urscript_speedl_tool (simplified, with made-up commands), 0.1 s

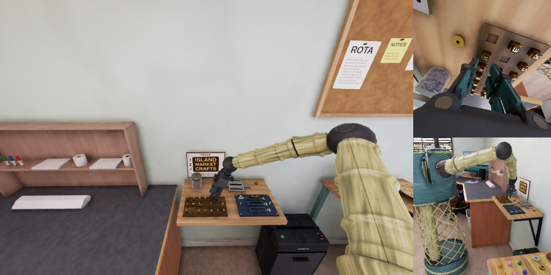R 46 665 634, -37 93 -1, 1 -1 -100, 27. Base. Camera 728, 0 41 91, 100 0 0

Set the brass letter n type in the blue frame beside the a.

speedl(in_tool([0.011, -0.002, 0.025, 0.00, 0.00, 0.00]), a=5)
rq_move(194)
set_base([0.000, 0.000, 0.00])
